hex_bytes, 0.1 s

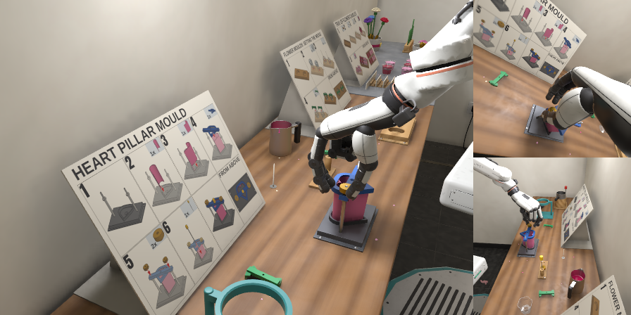R 202 425 704, 1 100 1, -80 0 60, 30, tips 24 41 177, 34 92 178, 9 92 178, -14 57 94, -30 55 85. Base. Camera 560, 0 46 89, 100 0 0

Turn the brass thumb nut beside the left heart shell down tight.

7E67D77FF800800800D617EB7ED803800800800800800800800800800800800800800800800
